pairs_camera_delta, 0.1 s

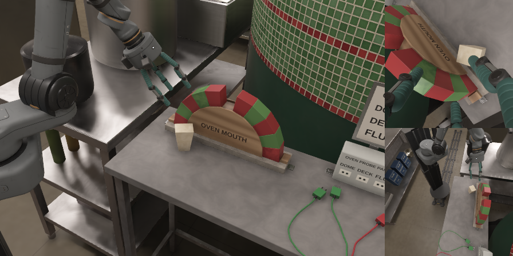R -57 -117 1128, 54 66 52, -48 75 -46, 82. Base. Camera 819, 3 -79 -62

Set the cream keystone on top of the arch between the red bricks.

position x=-11 y=+51 z=+17 rotation rx=-1.5 ry=-5.6 rz=-4.3 | base forward=+0 left=+0 turn_left=+0.0
